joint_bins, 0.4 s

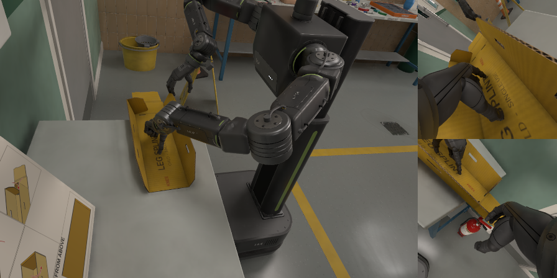R joints 100 47 -121 140 43 -71 99, 384 -125 868, -10 -1 -99, 99 11 -10, 51, tips 12 7 104, 17 69 105, 4 72 105, -11 72 103, -22 70 93. L joints 79 44 -102 98 97 -36 -42, 503 96 812, 15 1 -99, -9 100 0, 57, tips 12 8 103, 13 -87 104, 5 -37 62, -8 -34 56, -18 -33 50. Torso joints 678. Base. Camera 607 810 1460, -29 -71 -65, -96 25 15

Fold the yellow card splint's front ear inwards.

130 115 130 101 139 142 118 167 128 128 128 128 128 128 128 128 128 128 128 128 128 127 129 130 127 124 127 130 130 127 131 128 128 128 128 127 128 128 128 128 128 128 128 128 128 128 128 128 128 128
